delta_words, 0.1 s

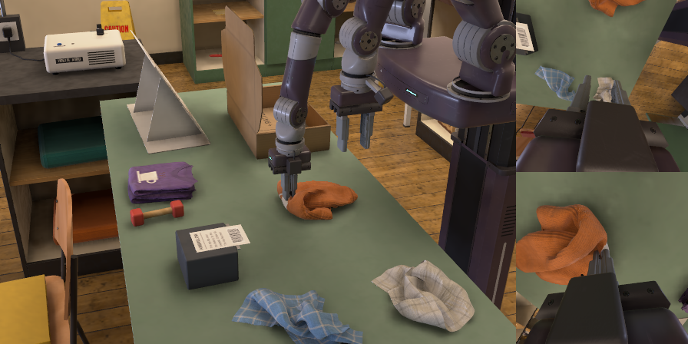R 70 778 1363, 0 100 1, -96 0 -27, 5. L 193 551 1176, 0 100 0, 96 -1 28, 40. Base. Camera 815, 0 47 89, 100 1 0

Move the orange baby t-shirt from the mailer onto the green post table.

R left 1 up 3 tipaway 0 open 26 L left 1 down 10 away 7 open 17
